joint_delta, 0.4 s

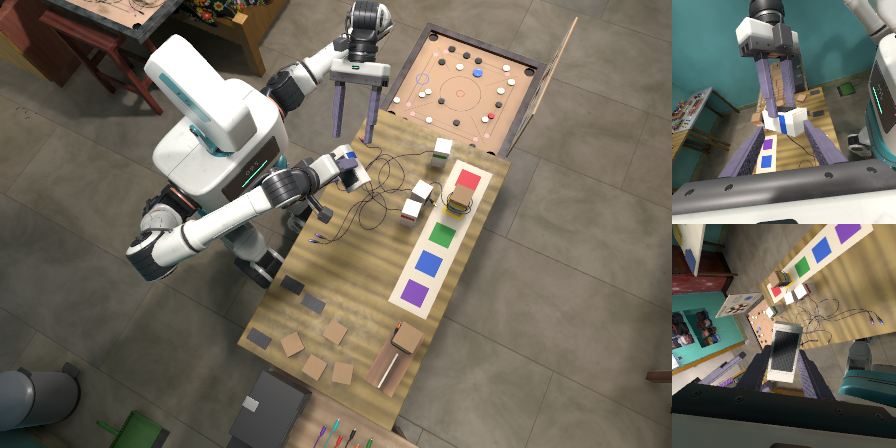R joints 142 16 -102 80 -23 66 85, 381 114 435, 0 65 -76, -40 -69 -60, 49. L joints 123 70 -62 109 -48 85 -18, 350 186 465, 38 -70 -61, -92 -29 -25, 73. Torso joints 332. Base. Camera 719 -214 1416, -26 20 -95, 77 64 -7

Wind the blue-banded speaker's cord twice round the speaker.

R561483407502602479823490 L496501499504499496499500 T501 B500500500
